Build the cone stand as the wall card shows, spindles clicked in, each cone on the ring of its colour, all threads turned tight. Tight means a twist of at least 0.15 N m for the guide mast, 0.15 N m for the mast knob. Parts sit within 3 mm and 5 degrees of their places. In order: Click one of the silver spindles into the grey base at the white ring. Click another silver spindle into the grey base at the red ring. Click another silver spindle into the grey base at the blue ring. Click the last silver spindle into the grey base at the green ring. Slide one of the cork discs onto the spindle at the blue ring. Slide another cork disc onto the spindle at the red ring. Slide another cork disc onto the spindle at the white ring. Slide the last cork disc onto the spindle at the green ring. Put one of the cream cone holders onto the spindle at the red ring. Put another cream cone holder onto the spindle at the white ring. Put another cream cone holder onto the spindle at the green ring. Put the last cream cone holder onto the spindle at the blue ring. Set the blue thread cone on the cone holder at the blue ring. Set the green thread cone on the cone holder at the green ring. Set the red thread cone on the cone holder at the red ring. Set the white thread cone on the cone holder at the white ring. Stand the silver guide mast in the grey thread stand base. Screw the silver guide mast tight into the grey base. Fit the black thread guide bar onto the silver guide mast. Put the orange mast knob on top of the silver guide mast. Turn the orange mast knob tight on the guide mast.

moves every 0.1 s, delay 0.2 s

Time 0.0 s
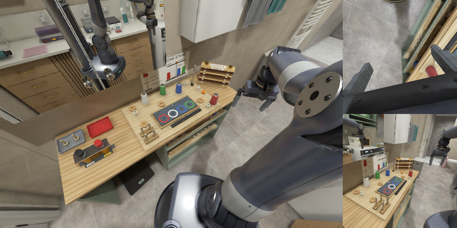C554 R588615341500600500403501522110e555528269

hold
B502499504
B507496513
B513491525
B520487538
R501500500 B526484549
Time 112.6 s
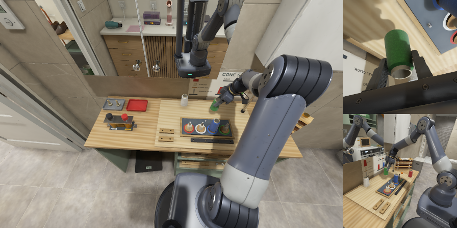C554 R571647374463591515463501407043e568544299

R515483455499483500500
R515488456499486500500
R514495463499491500500
R511501473500496500500
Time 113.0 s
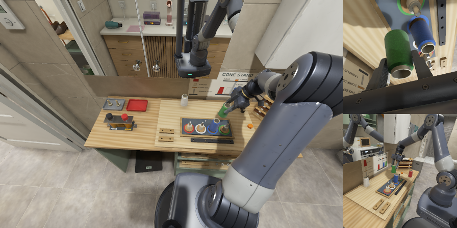C554 R577640358460591506486501401043e568540292

R506502485
R502500495
hold
hold
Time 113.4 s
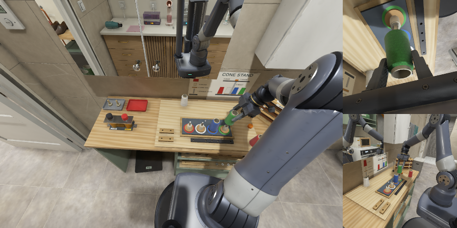C554 R582639346459591503495501400043e569537286

hold
hold
R500500500
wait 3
R500508499
R500517498
R500521498
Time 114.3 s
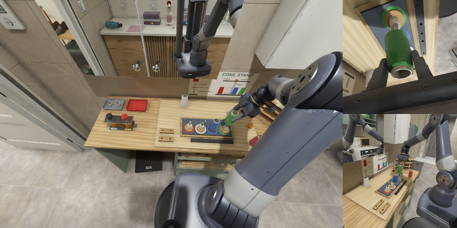C554 R582639346460591502495500400043e569537286

R500519499
R500515499
R500511499
R500511499
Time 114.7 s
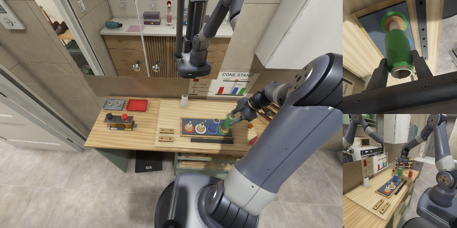C554 R582647346459591502495500400043e572539289

R500513500
R500514500
R500514499
R500510499
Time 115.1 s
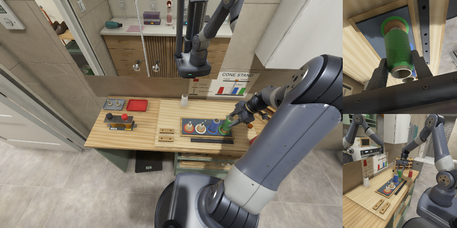C554 R582654346460591502495500400043e574542293

R500505499
R500502499
hold
hold
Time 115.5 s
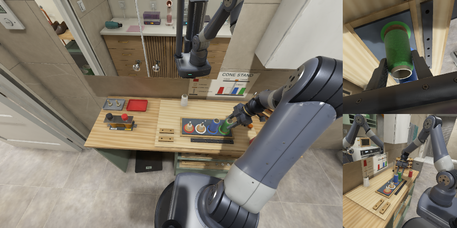C554 R582657346459591502495500400043e575543294

R500499499
hold
hold
hold
R500500500500500500510
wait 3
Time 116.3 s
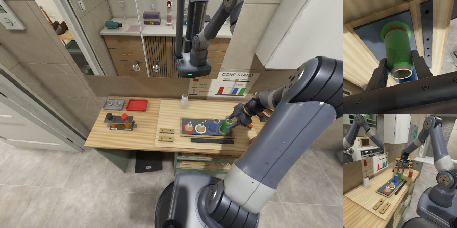C554 R582658346460591502495500400052e575543294

R500499499
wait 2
R500489499
R503478499
R515474497500497498500
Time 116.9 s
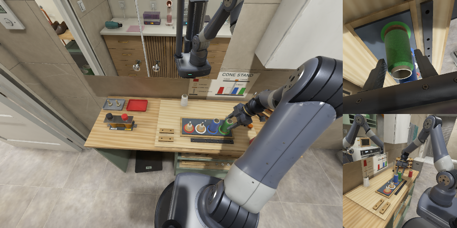C554 R582656346460591502495500400053e574543293

R528478494500492496504
R538489488500487492500
R544499482501482487500
R546503479502479485500
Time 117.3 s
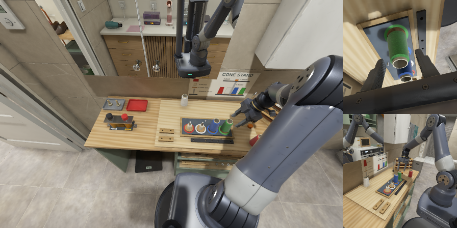C554 R590647344464593499503500400057e574541290

R544504478503479485500
R542506474505480485500
R538506470505483486500
R529506472504489489500
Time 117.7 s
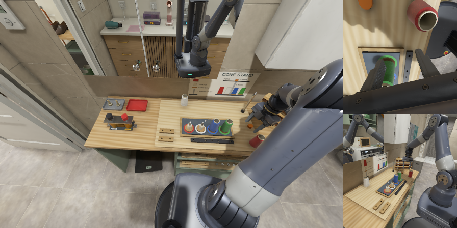C554 R612649334488599496536501407057e576539285

R520505478503495493500
R510503487501498496500
hold
R500500500
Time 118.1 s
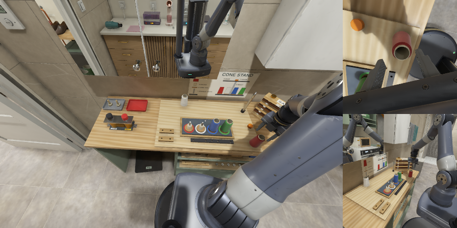C554 R622651324500600500546500411057e577537280

hold
R500501500
R500506500
R500511500
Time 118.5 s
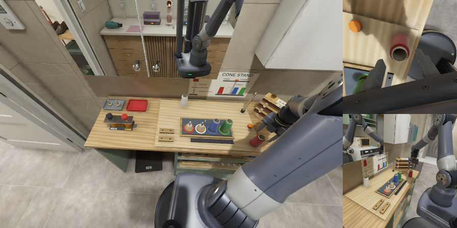C554 R622651324500600499546500411057e577537280

R500517500
R500520500
R500519499
R499516499
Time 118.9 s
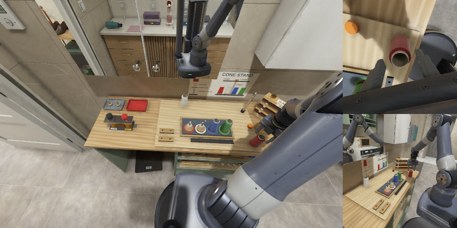C554 R622658325500600499546499411057e580540283

R499511499
R500505500501500500500
R500502500
R500500499
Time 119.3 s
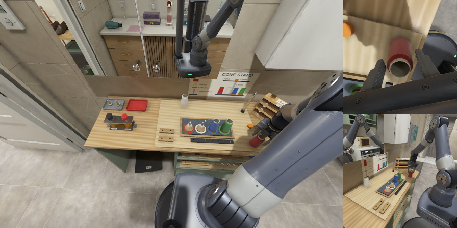C554 R622664325500600500546500411057e582542285

hold
R500499499500500500479
hold
hold
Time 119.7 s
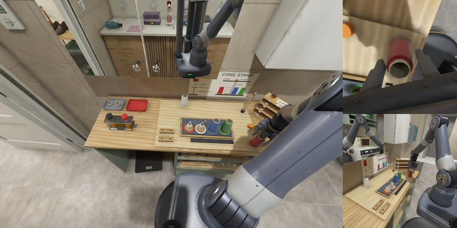C554 R622664324500600500546500411056e583542285

hold
hold
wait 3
R494491501
R486483502
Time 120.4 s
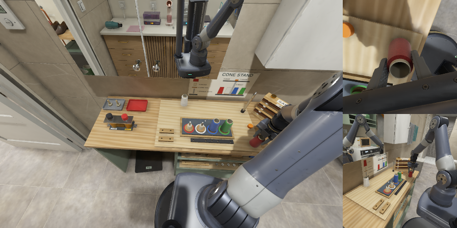C554 R622664324500600500546500411043e583542285

R471481504
R458483505
R451485505
R449486504500499500500
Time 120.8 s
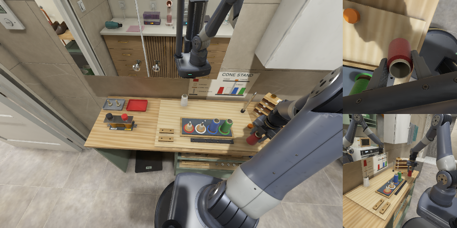C554 R613657326500600500546500411043e577538283

R449487503500497501500
R449487503500494501500
R449485502500492501500
R451484503500491501500
